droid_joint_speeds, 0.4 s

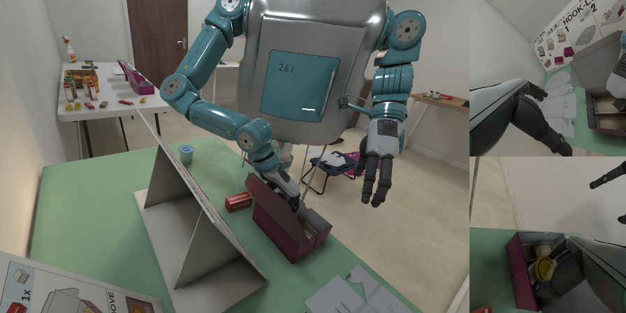R joints 42 23 -72 96 49 -54 -18, 376 10 56, 7 -5 -100, 16 99 -4, 30, tips 15 17 124, 16 79 125, 7 44 63. L joints 12 15 -23 137 1 -100 21, 401 165 212, 9 5 -99, -99 11 -8, 96, tips 15 12 123, 21 -106 124, 4 -106 125. Torso joints 401. Base. Camera 823 -45 465, -85 -15 -51, -23 97 10

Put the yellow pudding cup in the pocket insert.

[-0.04, -0.03, -0.02, -0.12, 0.00, 0.09, -0.07, 0.84, 0.000, 0.000, 0.000, 0.000, 0.000, 0.000, 0.000, 0.000, 0.000, 0.00, 0.00, 0.00, 0.00, 0.00, 0.00, 0.00, 0.00, 0.000, 0.000, 0.000, 0.000, 0.000, 0.000, 0.000, 0.000, 0.000, 0.000, 0.000, 0.000, 0.000]
